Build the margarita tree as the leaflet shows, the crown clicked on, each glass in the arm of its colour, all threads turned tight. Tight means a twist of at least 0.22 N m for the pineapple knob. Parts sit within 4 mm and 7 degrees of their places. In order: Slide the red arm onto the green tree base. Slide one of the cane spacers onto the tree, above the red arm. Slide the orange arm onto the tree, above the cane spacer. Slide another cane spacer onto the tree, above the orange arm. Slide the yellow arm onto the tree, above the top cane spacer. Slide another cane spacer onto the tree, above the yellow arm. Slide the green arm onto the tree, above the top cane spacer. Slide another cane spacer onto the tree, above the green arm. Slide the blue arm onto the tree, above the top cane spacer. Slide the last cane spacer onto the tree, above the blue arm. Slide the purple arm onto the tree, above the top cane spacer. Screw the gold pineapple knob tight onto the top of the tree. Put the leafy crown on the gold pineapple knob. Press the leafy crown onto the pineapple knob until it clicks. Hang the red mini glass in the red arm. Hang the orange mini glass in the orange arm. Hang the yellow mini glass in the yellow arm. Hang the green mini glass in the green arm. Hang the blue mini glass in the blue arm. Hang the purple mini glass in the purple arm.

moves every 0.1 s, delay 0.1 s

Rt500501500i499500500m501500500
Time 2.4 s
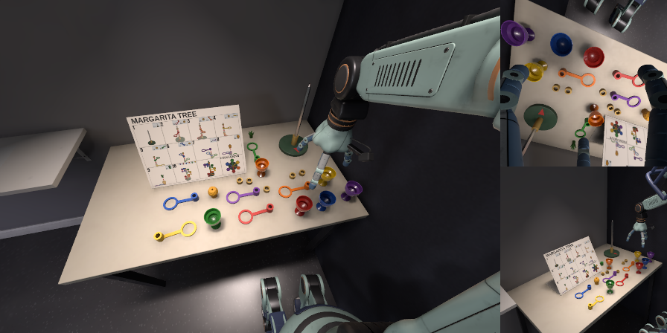C552 R550602332500600500400500492142t500418647i571541647m429541647e552508251

R497503500500508500500t500512500i490494500m510494500
R493509499500520500500
R489514498500532500500t500510499i491495499m509495499
R487518498500541500500t500507499i491495499m509495499
R485520498500545500500t500506500i490495500m510495500
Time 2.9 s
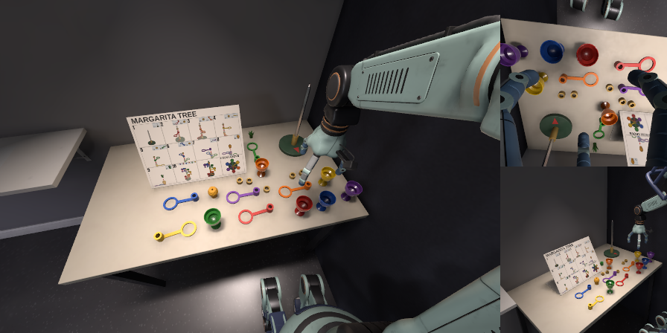C552 R546607331500600500406500535118t500433646i558533647m442533647e551508253

R485520498500547500500t500505500i490494500m510494500
R485519498500547500500t500506500i489494500m511494500
R486519498500547501500t500507500i490494500m510494500
R487518498500546501500t500508500i490494500m510494500
R487517498500547500500t500509500i490494500m510494500
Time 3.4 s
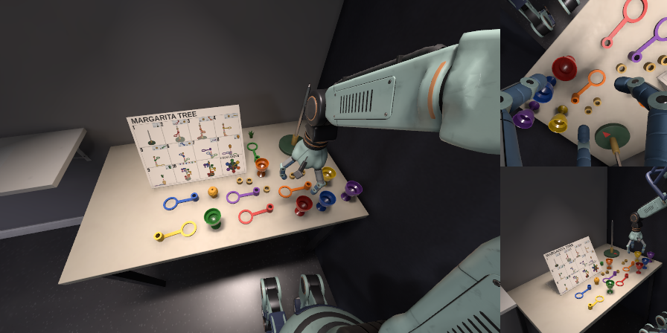C552 R538618330500600500466500594087t500443647i542524647m458524647e550510257

R487516498500547500500t500509500i490494500m510494500
R487516498500547500500t500509500i490494500m510494500
R487516498500547500500t500511500i496497500m504497500
R487517498500547500500t500512500i496497500m504497500
R488516498501546500500t500512500
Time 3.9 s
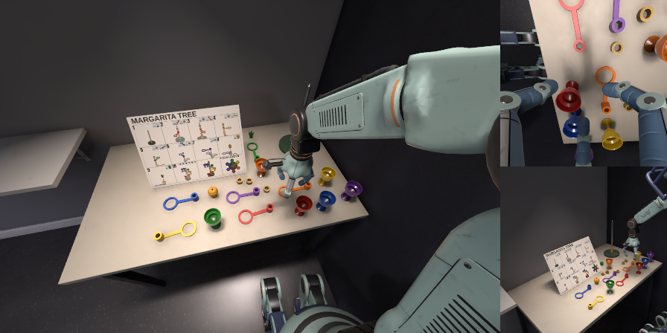C552 R531627329500600499551501586059t500459647i531518647m469518647e548512262

R488516498501547500500t500504499i492495498m508496498
R487517498500547501500t500515495i477487491m523487491
R487517498500547501500t500507499i492496498m508496498
R487517498500547500500t500514497i488493495m512493495
R487516498500547500500t500494503i513508505m487508505
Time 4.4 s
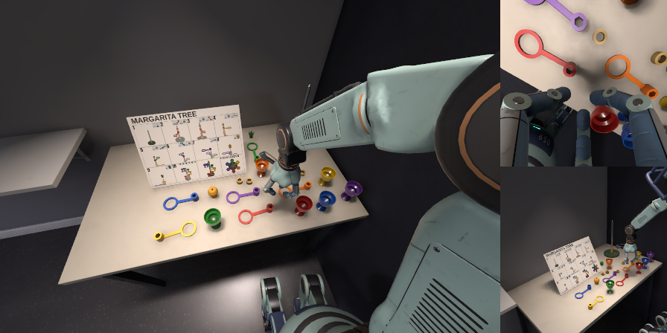C552 R523637328500600499600500507022t500477644i515508642m485508642e545514268

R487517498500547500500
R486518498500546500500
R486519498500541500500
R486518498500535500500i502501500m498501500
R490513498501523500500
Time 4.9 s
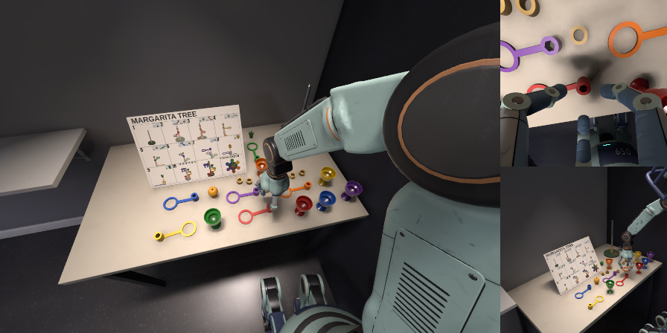C552 R517646327500600499581500441049t500467647i528516647m472516647e541518275

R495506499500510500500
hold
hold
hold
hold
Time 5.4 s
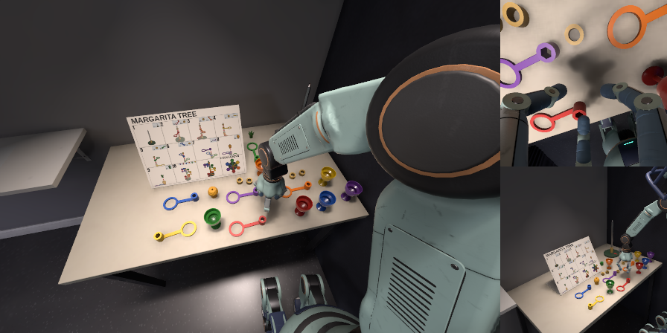C552 R515647326500600499575500434050t500467647i528516647m472517647e540519276

hold
hold
R497501494501498500500
R492502487501496500500
R487503480500494500500
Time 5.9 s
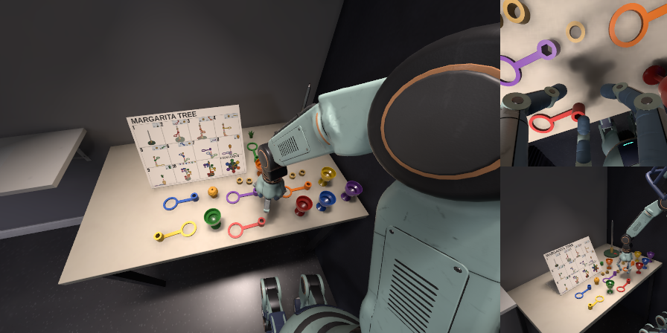C552 R513648323500600500578500437050t500467647i528516647m472517647e540518274

R484504477500492500500
R486506480500492500500
R491509486500494500500
R495515493
R498519498
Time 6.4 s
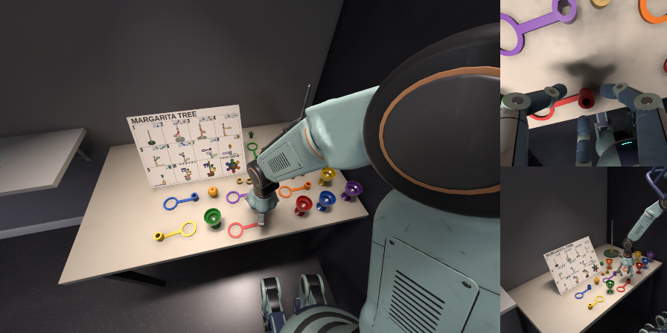C552 R508652315500600501584500445050t500467647i528516647m471517647e537518274

R500519500
R500516500
R500512500
R501510502501499500500m498501504
Rm497501505
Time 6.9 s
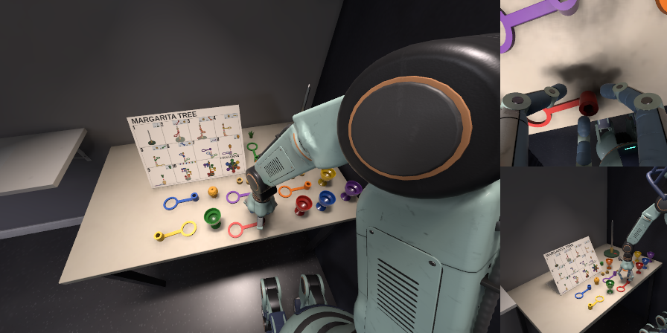C552 R508657315500600498584499446048t500467647i528516647m474516643e535521278

Rm496501506
R501508502
R501501502m496502507
R501493502m495502507
R500485501
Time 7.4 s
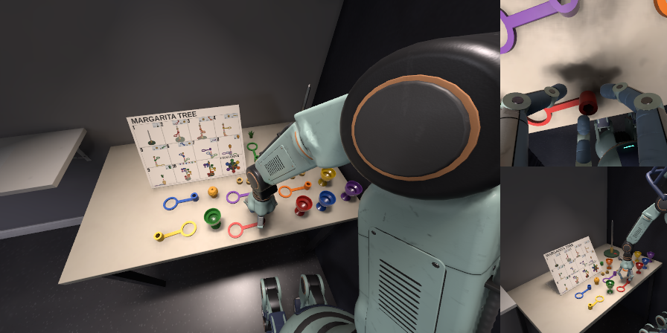C552 R508655315500600499584499446050t500467647i528516647m471517649e536520276

R499481499m498501501
R498491496502500500500m502499498
R496505494502501500500m503499497
R496516496
R498522498
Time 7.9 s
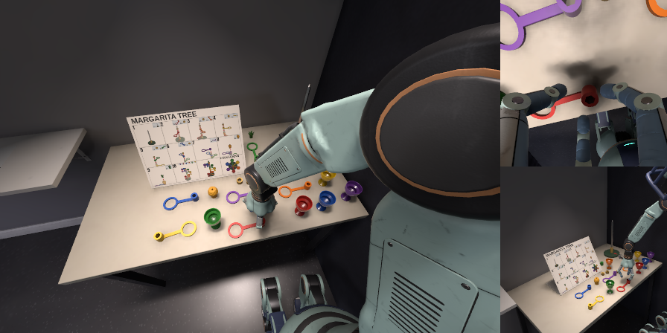C552 R507654313500600502584501445050t500467647i528516647m471517647e536519274

R500522500m500500499
R500518500
R500510500
hold
hold
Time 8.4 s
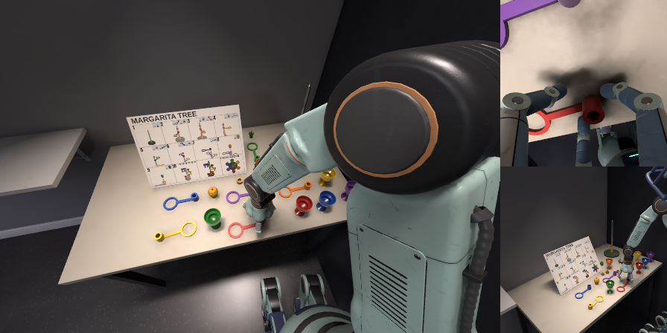C552 R507661313500600502584501445050t500467647i528516647m472516647e533522279

R500500500
hold
R500496498
R499492497499500501500
R499494498
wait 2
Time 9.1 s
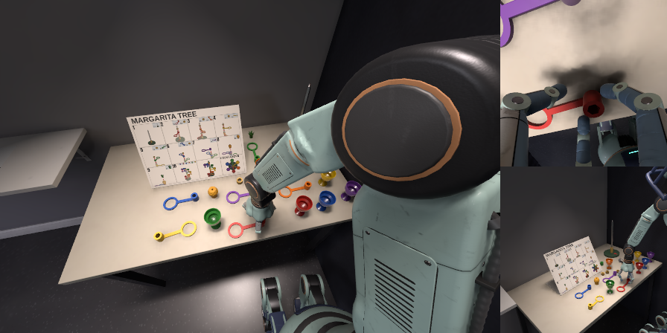C552 R506659312499600501584501445050t500467647i528516647m472517647e534521277

Rt500506500i491495500m509495500
Ri488493500m512493500
Rt500505500
hold
Ri494497499m505497499
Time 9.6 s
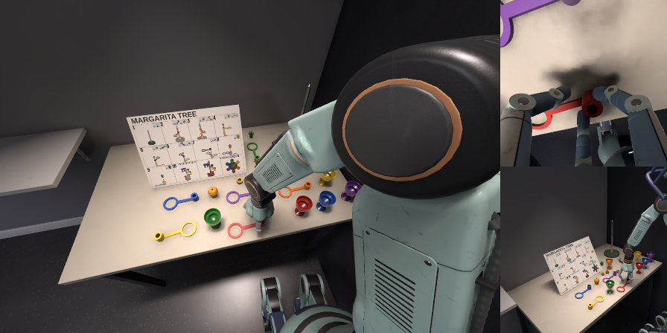C552 R506659312499600501584501445031t500473647i520510647m480510647e534521277

Ri492497498m508497498
R500500500i489497497m511497497
Ri488498496m513497497
Ri486500495m514498495
Ri485501494m516498494
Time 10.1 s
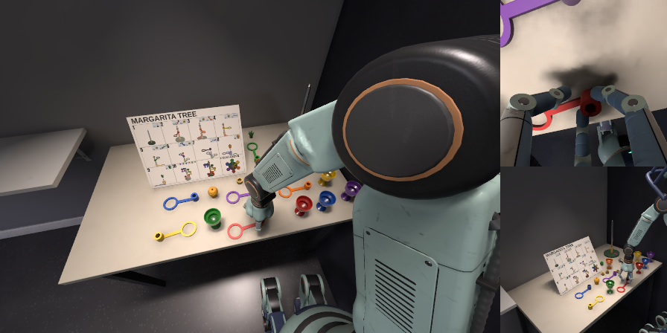C552 R506659312499600501584501445029t500473647i519508648m482509648e534521277

hold
hold
R500491500
R501481501500499500500
R506470504500495500500
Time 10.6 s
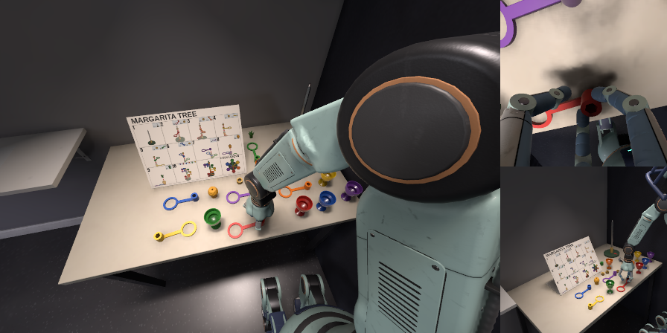C552 R507655312499600501584501446029t500473647i519510647m482509648e535519274

R513463509500491499500
R522459516500485499500
R530459521499481500500
R535460526499479500500
R536462526500479499500
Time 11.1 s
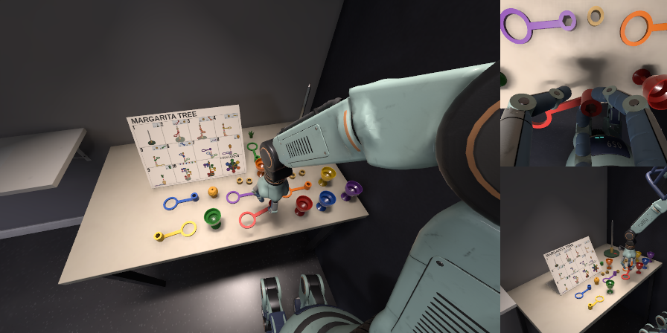C552 R519634322499600500596501471029t500473647i519510647m482509648e545512263

R536463526500479499500
R537462527500480499500
R538463527500480499500
R537464527500480499500
R537464527500481499500
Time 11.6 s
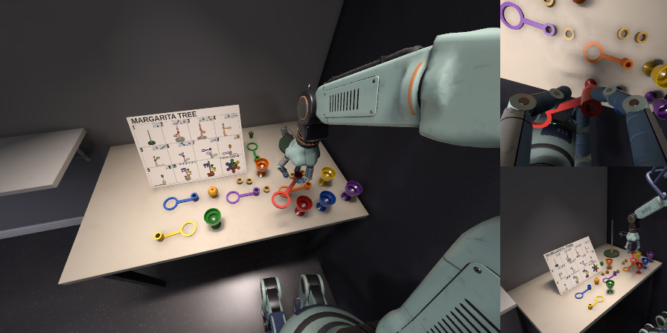C552 R539613336499600500600501509029t500473647i519510647m482509648e550511260

R537464527500481499500
R538464527500481499500
R537465526500482499500
R535466525500484499500
R531470523500488499500
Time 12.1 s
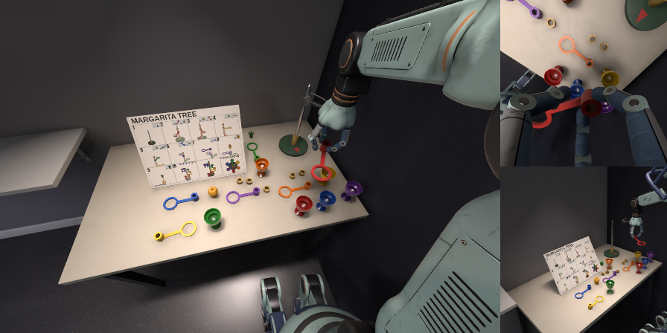C552 R559594351500600500591500541029t500473647i519510647m482509648e553513266

R523477518500492499500
R516485512500495500500
R508493505
hold
R500500500
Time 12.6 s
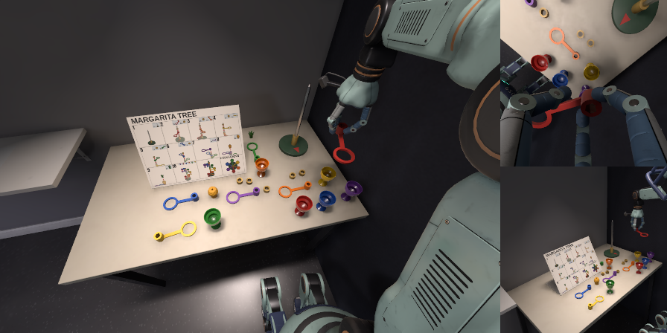C552 R566586356500600500587500549029t500473647i519510647m482509648e555515271

hold
B501500500
B508501504
B521502511
R499501503 B537503518
B549504523
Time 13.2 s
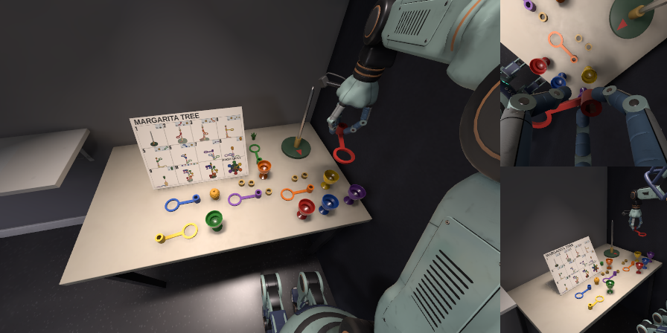C552 R566586357500600500587500549029t500473647i519510647m482509648e556515268

B556505527
B558506529
B556506528
B549505524
B538504519
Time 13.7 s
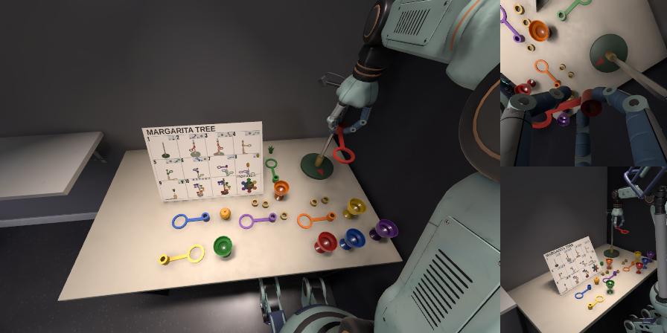C552 R566587356500600500587500549029t500473647i519510647m482509648e556515268

B523502512
hold
hold
hold
hold
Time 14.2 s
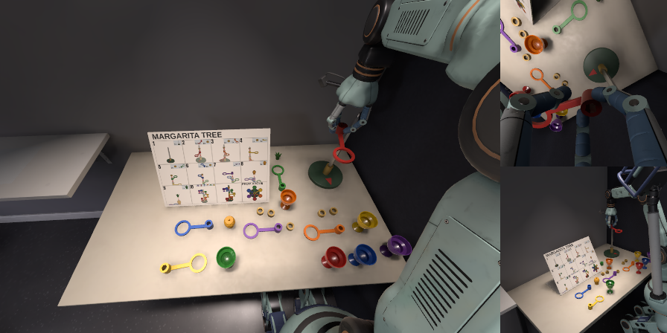C552 R566586357500600500587500549029t500473647i519510647m482509648e555515271

hold
hold
hold
R504493502500498500500
R508486506500496500500
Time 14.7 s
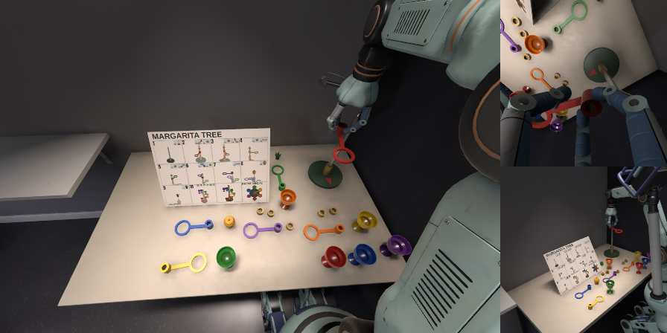C552 R567585357500600500587500550029t500473647i519510647m482509648e555515271

R514476509500492500500
R519470513500489500500
R524472516500487500500
R526479517500487500500
R523489515500490500500
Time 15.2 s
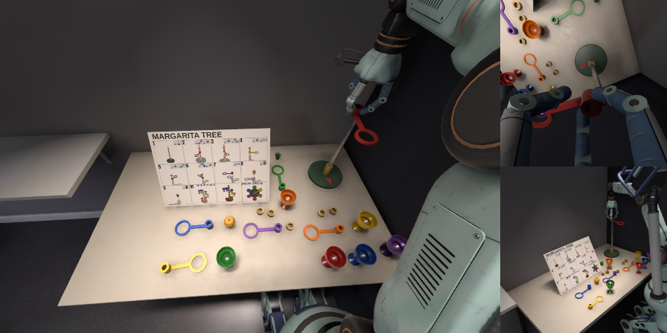C552 R577572364500600500575500566029t500473647i519510647m482509648e560520280

R517497511500494500500
R509501506500497500500
R503501502
hold
hold
R498502497500499499500
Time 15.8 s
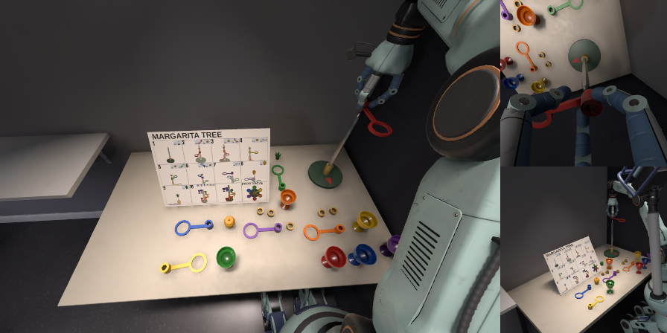C552 R582571367499600500571500570029t500473647i519510647m482509648e562524284

R496504494500498499500
R496507495500498500500
R499511499
R500515501
R500516501501500499500
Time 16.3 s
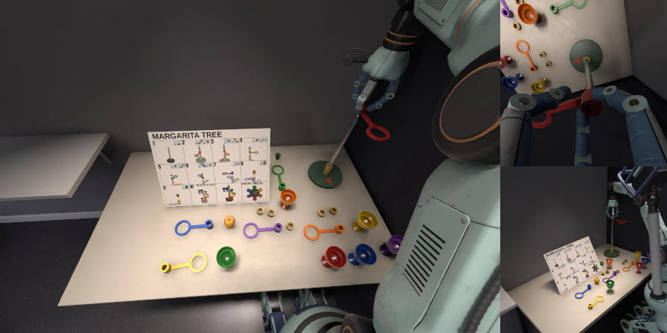C552 R581575366500600500569500572029t500473647i519510647m482509648e561522282

R499518499503500497500
R499521499506500494500
R499522499511500488500
R498523498516500484500
R498523497518500482500
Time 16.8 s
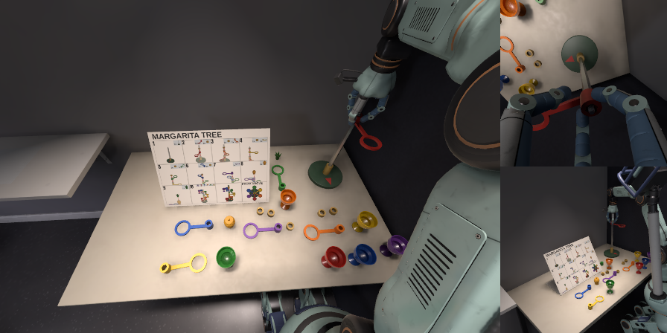C552 R581586366513598512569482571029t500473647i518509647m482508648e556515271

R498524498517500483500
R498530499512499489500
R498536500507499494500
R500539500
R500540500
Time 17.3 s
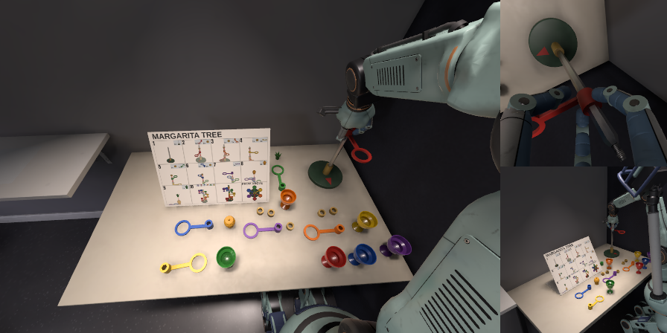C552 R581605365533588534561453563029t500473647i518510647m482509648e553513266

R500540500
R500541500
R499541500
R499540500
R500540500
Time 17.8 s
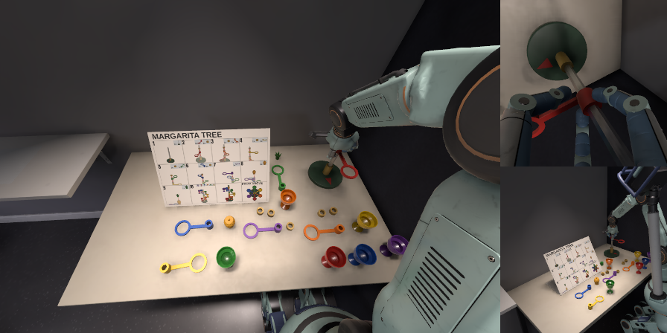C552 R581625366533588534561453563029t500473647i518511647m482509648e554518276

R500539500
R500532500
R500523500
R500513500
hold
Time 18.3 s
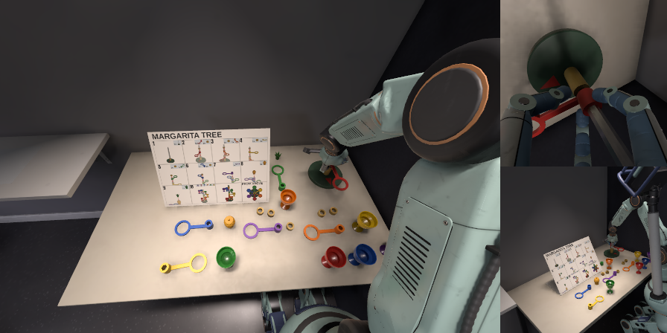C552 R581641366533588534561453563029t500473647i518511647m482509648e555524285

hold
Ri510506500m490506500
R500500500i512507499m489507499
R500500500i512507499m490506498
Ri510505500m489506499
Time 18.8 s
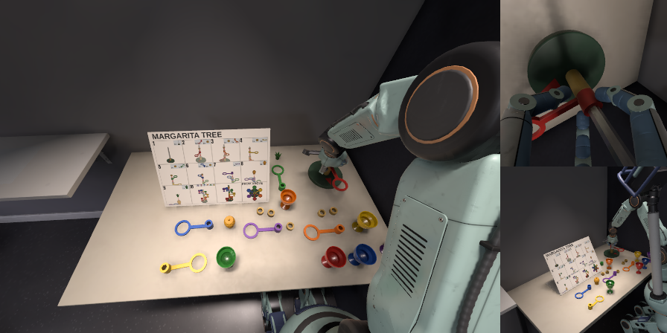C552 R581642365533588534561453563044t500473647i528517646m473514647e555524285

Ri503501500m496503500
Ri499499501m499501501
Rm502500501
Ri498499500m502500500
hold
hold
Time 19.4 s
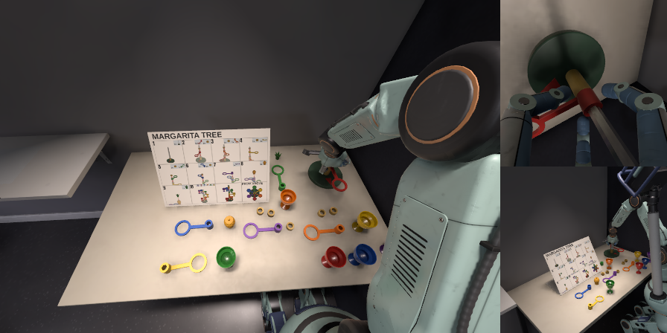C552 R581642365533588534561453563047t500473647i529517647m470517647e555524285

R494498494
R487495487
R482492480499501501500
R479491473497501503500
R479493461492502508500
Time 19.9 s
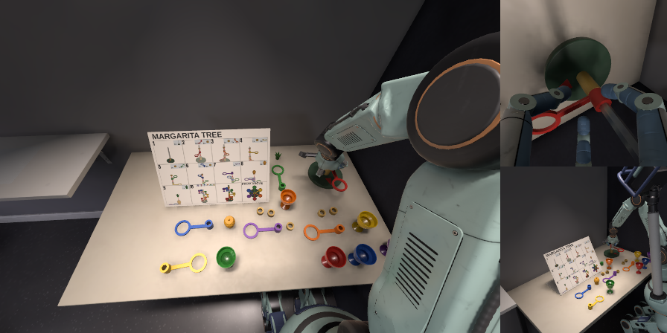C552 R574639357532589532563455564047t500473647i529517647m471517647e552519278

R482496452488503512500
R486505447486504515500
R489514446485504516500
R493520451486503515500
R496522457488503513500
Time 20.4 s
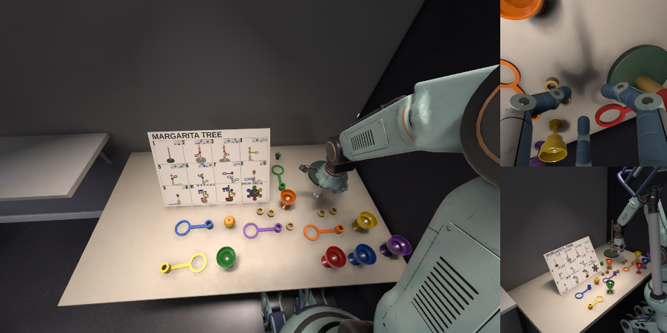C552 R566644327507600506574490567047t500473647i529517647m471517647e554514269

R498520467492502510500
R498514478495501506500
R499507488
hold
hold
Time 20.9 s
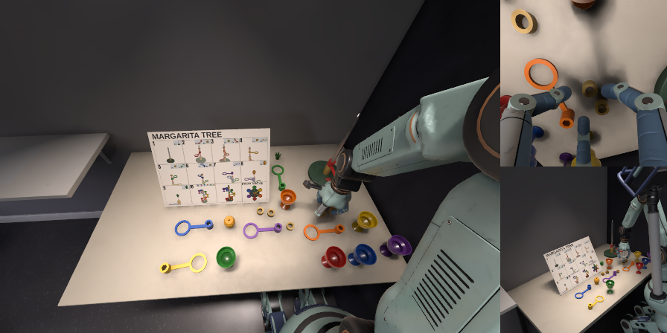C552 R566649319500600500575500566047t500473647i529517647m471517647e556515270

hold
R501507500
R501515500
R501520500
R500521499
R500520499
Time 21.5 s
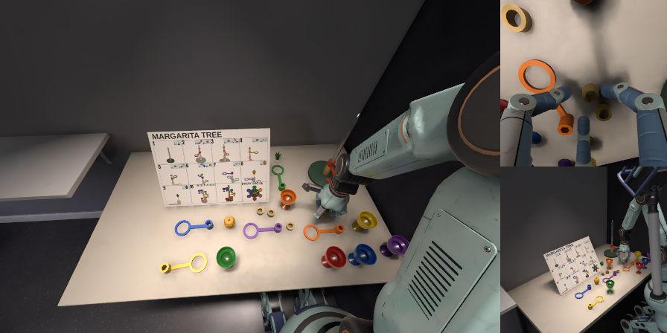C552 R566657318500600500575500566047t500473647i529517647m471517647e557519277

R500517500
R500510501
hold
hold
hold
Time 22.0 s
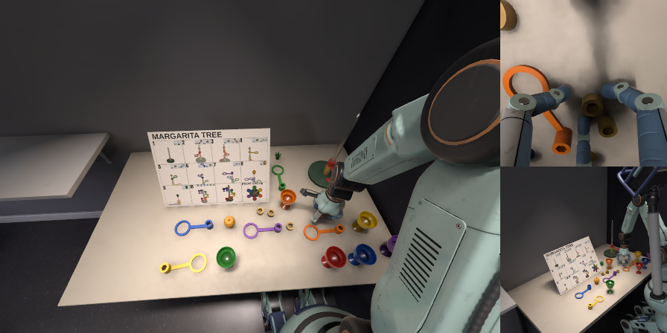C552 R566662319500600500575500566047t500473647i529517647m471517647e557521281

Ri491494500m510494500
hold
hold
hold
hold
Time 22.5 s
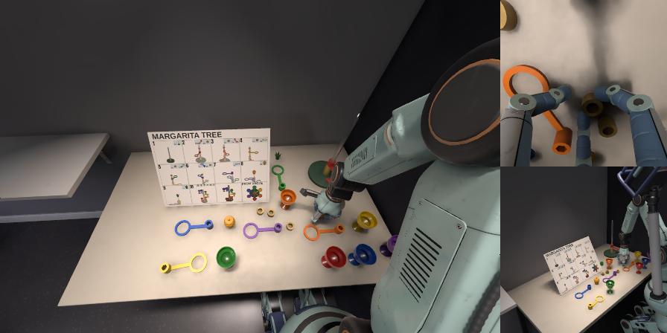C552 R566662319500600500575500566033t500473647i520512647m480511647e557521281

hold
Ri498500500
hold
Ri497499500m502500500
Ri497499499m502500499
Rm503500499
Ri498499498
R500499500i498500498m503500499
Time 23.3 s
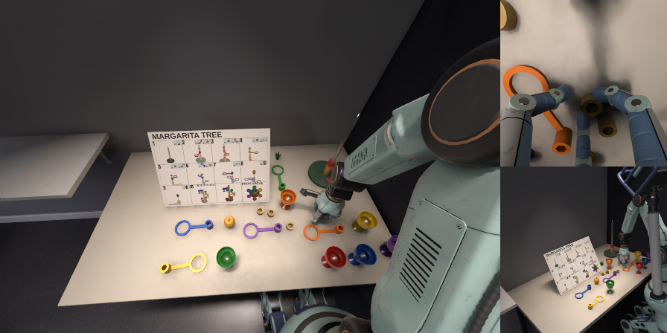C552 R566662319500600500575500566032t500473647i519511647m480512647e557521281

R500492500i499500498
R500482500i499501499
R501470502
R502460505500499500500
R503452511500498500500
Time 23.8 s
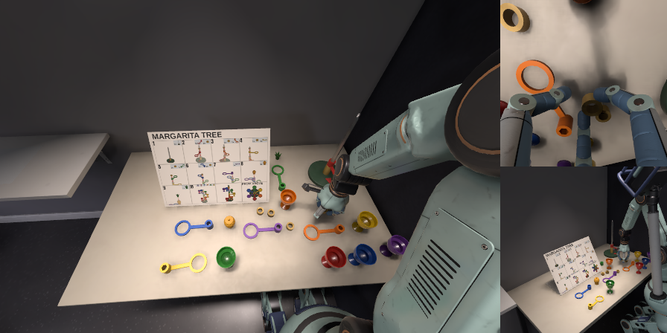C552 R566649320500600500575500566032t500473647i520512645m481512646e556515271

R505447517500498500500
R506446522500497500500
R507447524500496500500
R507448525499496500500
R507448526499497500500
